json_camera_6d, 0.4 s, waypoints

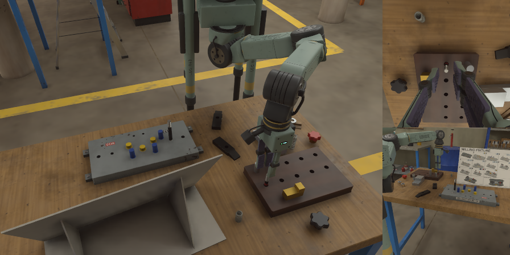R 203 102 838, 3 76 64, -32 -60 73, 27. Base. Camera 731, -2 -76 -65
{"arm": {"position": [0.203, 0.102, 0.838], "rotation": [-0.948, 0.223, -0.229, -0.319, -0.604, 0.730], "gripper": 0.027}, "base": [0.000, 0.000, 0.000]}

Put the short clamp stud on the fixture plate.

{"arm": {"position": [0.203, 0.131, 0.862], "rotation": [-0.947, 0.224, -0.229, -0.319, -0.605, 0.730], "gripper": 0.027}, "base": [0.000, 0.000, 0.000]}
